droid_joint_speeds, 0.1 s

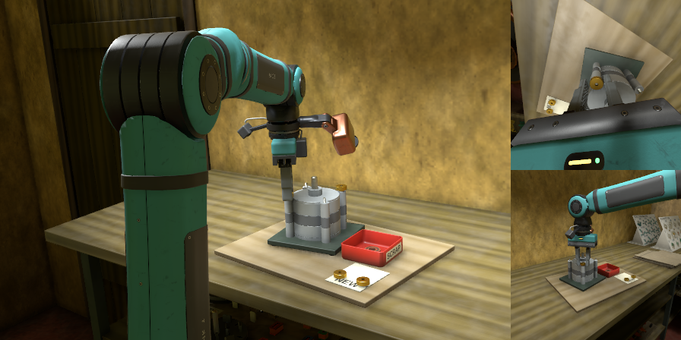R joints -16 5 98 0 77 79, 677 179 124, -1 0 -100, 89 46 -1, 29. Camera -375 -445 509, 80 54 -26, 54 -84 -7

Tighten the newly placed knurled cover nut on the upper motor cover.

[0.02, 0.00, 0.00, 0.07, -0.01, -2.03, 0.73]
